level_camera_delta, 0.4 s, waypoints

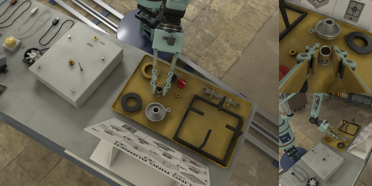R 106 1014 503, -14 62 -78, -98 0 18, 30. Camera 1833, 2 90 43, 100 -2 0

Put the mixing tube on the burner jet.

R487473503500500500470
